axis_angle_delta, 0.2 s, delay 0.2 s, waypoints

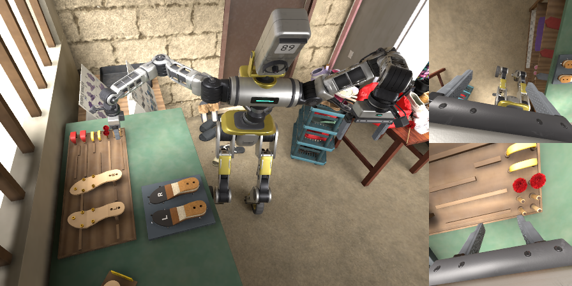R 54 -668 875, 1 -3 -100, -97 -25 0, 67. L 412 231 1230, 0 0 -100, 0 -100 0, 110. Base. Camera 983 -289 1787, -69 7 -72, 4 100 6

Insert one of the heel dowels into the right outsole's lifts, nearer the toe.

right position: -4.3 -0.7 -0.8; rotation: 0.91 0.42 0.00 1.5
left position: 0.0 0.0 0.0
base: 0.0 0.0 0.0
